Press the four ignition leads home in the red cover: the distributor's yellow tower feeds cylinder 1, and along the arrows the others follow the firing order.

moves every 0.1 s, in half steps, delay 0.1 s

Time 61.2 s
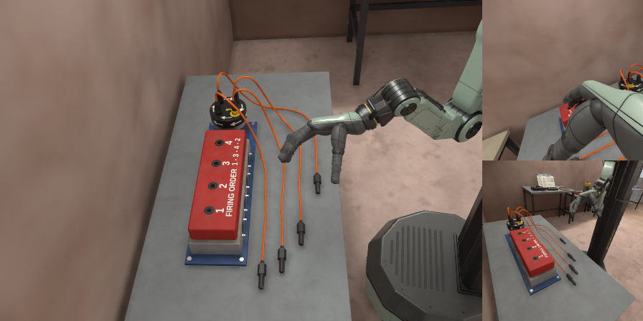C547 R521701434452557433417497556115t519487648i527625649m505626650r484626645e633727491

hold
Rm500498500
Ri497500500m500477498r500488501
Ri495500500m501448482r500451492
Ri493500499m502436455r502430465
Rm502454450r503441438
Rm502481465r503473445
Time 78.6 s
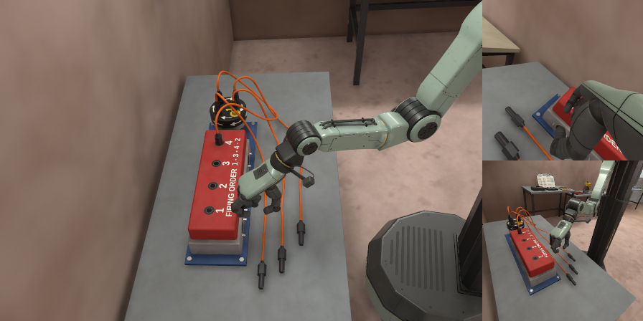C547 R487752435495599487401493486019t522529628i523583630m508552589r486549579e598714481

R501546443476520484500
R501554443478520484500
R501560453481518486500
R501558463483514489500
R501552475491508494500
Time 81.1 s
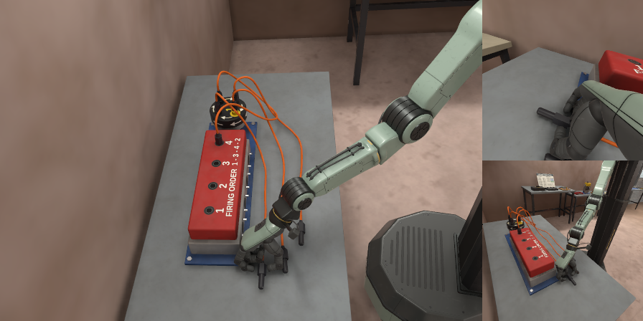C547 R487786414506592462401510508019t522529629i523583630m508552589r486549579e588705471

Rt500502500i500499501
Rt500505499i500495500
hold
Ri500495500
Ri500495500
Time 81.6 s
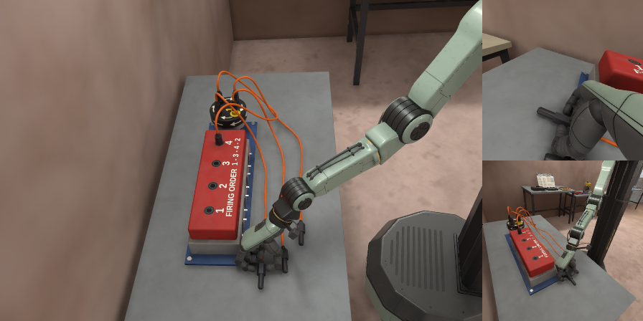C547 R487786414506592462401509508013t522533628i523580630m508552589r486549579e588705472

Rt500501500i500495500
Rt500502500i500495500
Rt500503500i500495500
Rt501504498i501495497m500501500
Rt502514493i503486492m500500497r500500497
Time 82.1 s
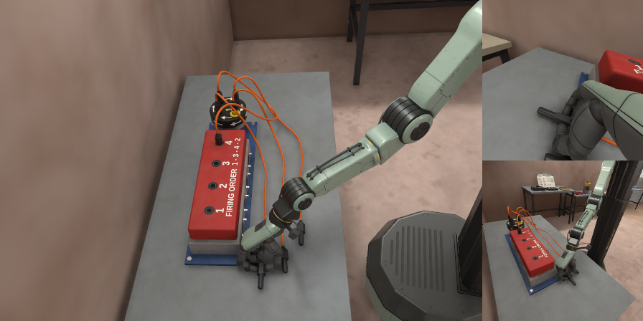C547 R487786414506592462401509508009t522535629i524575631m508552589r486549579e588705472

Rt503523488i505479487m500500496
Rt503524488i504479488m500500496r500500496
Rt503525487i504479489m500500496r500500497
Rm500500496r500500497
R502506502m500500496r500500497
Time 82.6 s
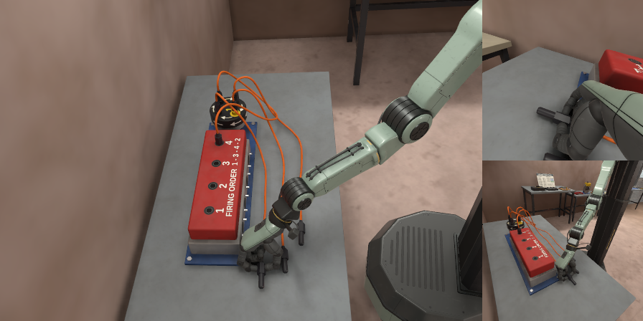C547 R487786414506592462401510508005t522537628i525572628m508552583r486549574e588705472

Rm500500496r500501497
hold
R502502502t504524487m500501497r500501497
R500486502
R501464504502498500500m500501498r500501497
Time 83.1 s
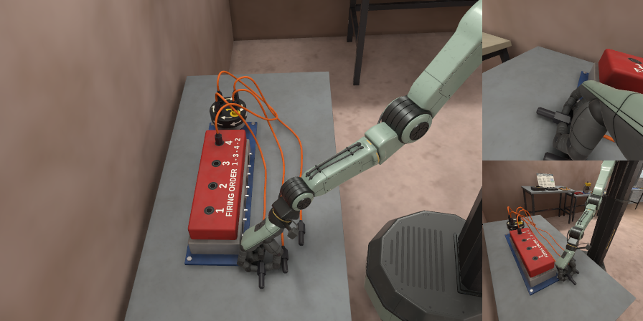C547 R487786414507592462401511508005t522538628i525572629m508553577r486550570e588705472

R498436509507492507500t503520489i502481491m500501498
R495422513513488512500t503516492i502485494m500501498r500501498
R493418518518482517500t503517491i500485493r500501499
R490422522522480518500t505520490i498483491
R487432527524478520500t505522488i501480489
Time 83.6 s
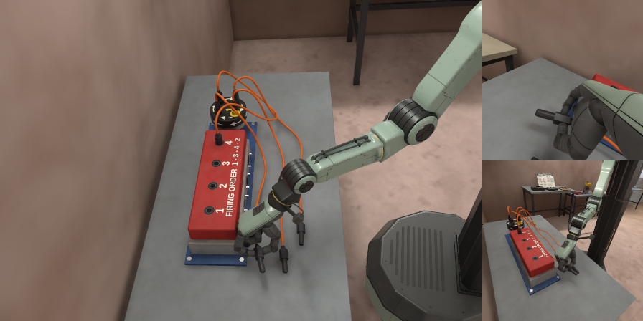C547 R485767418501596473400500498006t521538628i526572630m508554575r486552567e593709474

R485438528524478520500t505525486i503478488m500500501
R488444531522478520500
R486448533522478520500
R486454533524480520500
R484456534522480520500
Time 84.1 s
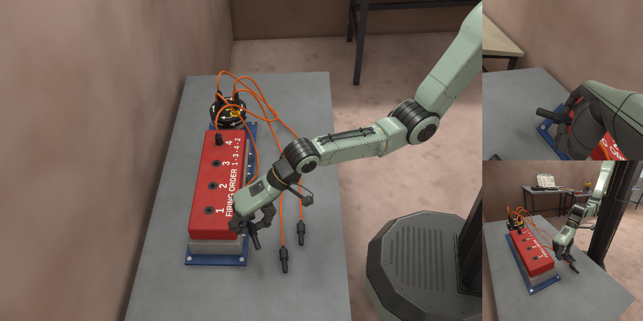C547 R481752427486599494404484476006t521538628i526572630m508554576r486552567e595712476

R485460536522478520500
R485464536522478520500
R485466538524480520500
R484468540525480521500
R484470540523478522500
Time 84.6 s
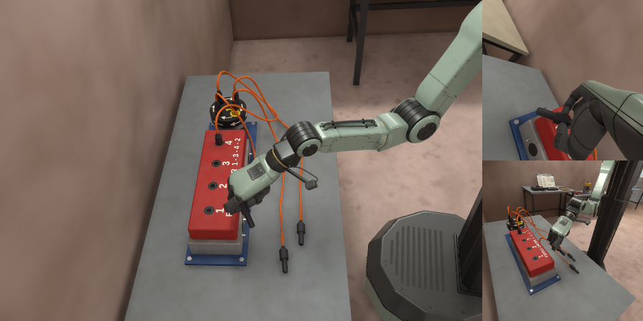C547 R476741438466594511415475453006t521538628i526572630m508554576r486552567e597713480

R484474540522478520500t506525485
R484476542522480520500
R484478542522480520500
R483480544522478520500
R481480547523478522500
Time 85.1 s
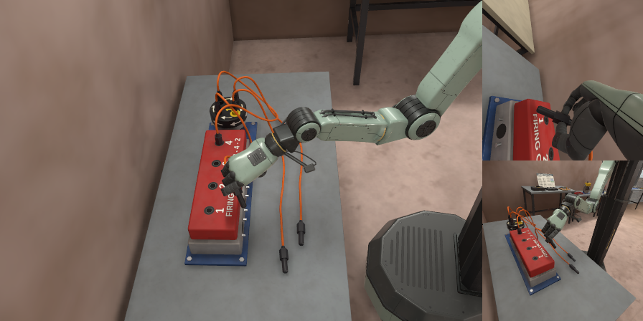C547 R471733450446582521432473432006t523538628i526572630m508554576r486552567e599715485

R481484547525480521500
R481486549524480520500
R480488551522478520500
R480490553522478520500
R479496555524480520500
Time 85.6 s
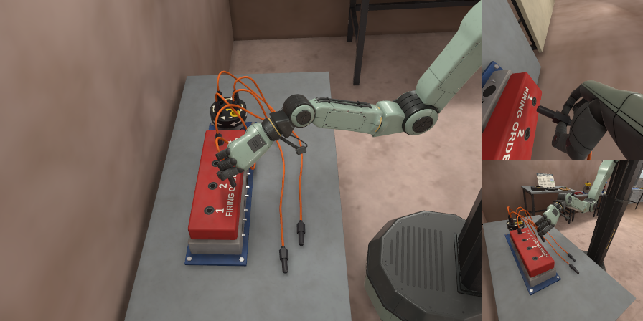C547 R465729463427564524453479414006t524538628i525572630m508554576r486552567e600717491

R477498558523480522500
R476500562523478522500
R474506564522480520500t504523487i503480490
R474510564522482518500t503520489i502484492m500500498r500501499
R476516562520482516500t503516492i502488495m500501497r500501498
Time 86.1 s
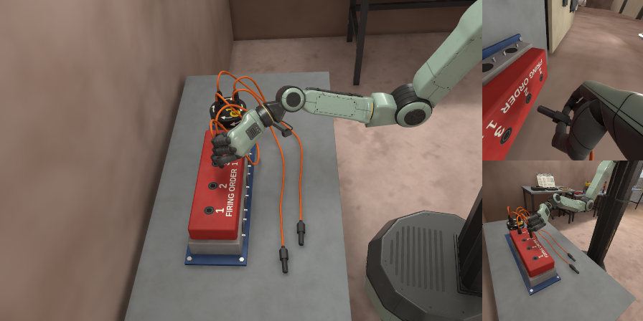C547 R458728480412544520474491404006t524538628i524572630m508554576r486552567e599716498

R478518553515486513500t501512494i501492497m500501498r500501499
R484516542512490508500i500491497m500500501
R490508522507496505500t501514493i502488495r500500501
Rt501511495i502490496
Rt501512494i502488495r500499501
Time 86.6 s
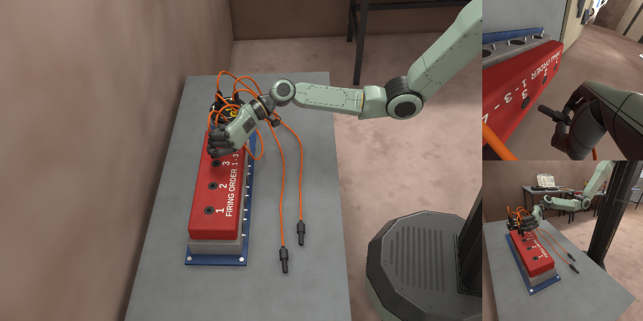C547 R453731491407534516483500401007t525538628i524574631m508555575r486553566e595714504

R502500500i502489495
Rt500511495
hold
R500504500502500498500t500509496i501492497
R502512500507498496500t499507497i500494498
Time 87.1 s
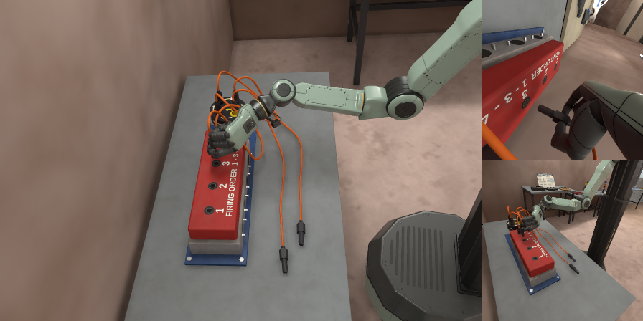C547 R453732491407534516483500401007t525537628i524573631m508554575r486552567e595714504

R502516500509498494500t499506497i500495498
R500518500509500494500t500505498m500500501
R500514500507500494500t500504498i501495498
R500506502504500497500i501496498
Rt499504498
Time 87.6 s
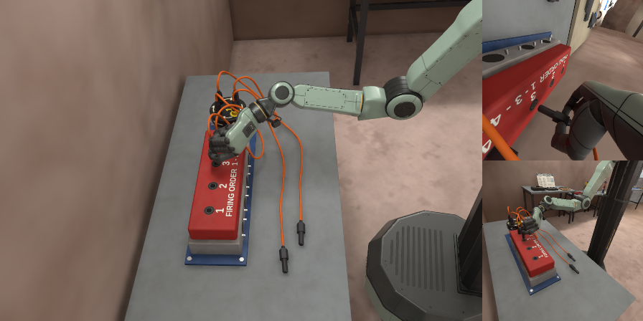C547 R453736491409537518484508402008t525537628i524574631m508554576r486552567e594714503

Rt499503499
Ri500496499
R500502500r500500501
R500508500498500500500m500499501
R502514500496500501500
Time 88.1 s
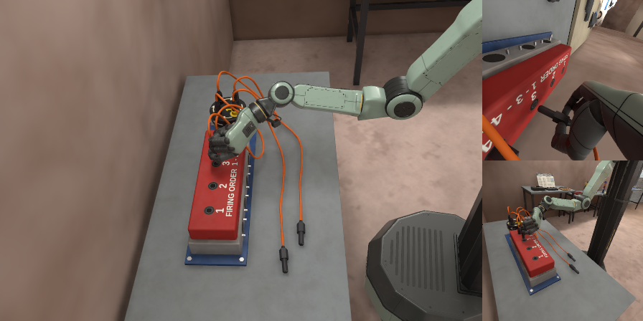C547 R453736491409537518484507402009t524537628i524574631m508554576r486552567e594714503

R502518500
R500520500m500500501r500499501
R500522500
R500516500
R500510500
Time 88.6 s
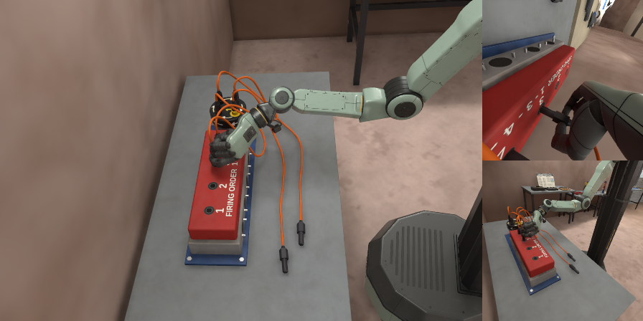C547 R454741491409537517484506402008t524536628i524574631m508554577r486551569e594714504

Rt499504498i501495498m500500499r500501500
Rt499505498i501494498r500501499
Rt499504498i501495498
Rt499506497i501494497
R500500500t500512495i502488494m500500501r500499501
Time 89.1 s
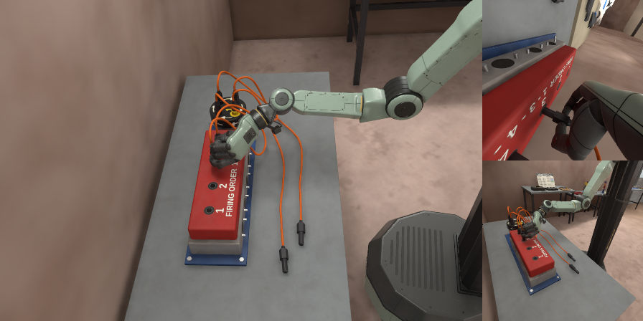C547 R453742491409537517484506402008t524537628i524574631m508554576r486552568e594714504

R500504500t501520490i504481489
R500514502t502525487i505476486
R502524502m500500499r500501499
R503530504t502525487
R505536505
